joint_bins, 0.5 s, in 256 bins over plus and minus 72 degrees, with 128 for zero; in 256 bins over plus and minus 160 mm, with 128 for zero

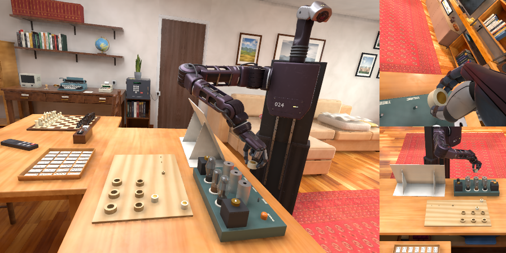R joints 90 51 -114 124 86 -34 -18, 377 -68 952, 1 1 -100, 5 100 1, 26, tips 11 19 104, 20 58 105, 5 58 105, -8 36 47, -18 35 43. Torso joints 724. Base. Camera 1074 27 1259, -85 -44 -28, -48 88 8

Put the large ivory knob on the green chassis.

120 123 125 119 135 132 109 35 128 128 128 128 128 128 128 128 128 128 128 128 128 128 128 127 128 128 128
